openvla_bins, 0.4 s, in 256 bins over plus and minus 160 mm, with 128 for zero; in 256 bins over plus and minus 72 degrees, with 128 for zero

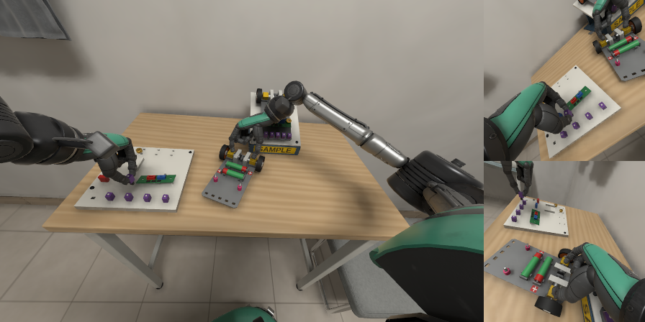R 5 -29 543, -19 89 42, -93 -30 22, 37, tips 16 11 124, 15 83 125, 6 43 75, -10 40 66, -21 39 59. L -257 32 389, -7 71 70, -10 69 -72, 1, tips 15 -35 124, 17 -57 126, 7 -45 63, -10 -42 56, -22 -41 51. Base. Head -24 34. Camera 1254, 7 -72 -69

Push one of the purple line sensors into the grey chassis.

128 128 128 128 128 128 90 128 128 128 127 127 129 128 128 128 128 128 128 128 128 128 204 127 137 127 134 134 0 128 128 128 128 128 128 128 128 128 128 128 128 128 128 128 128 128 128 128 128
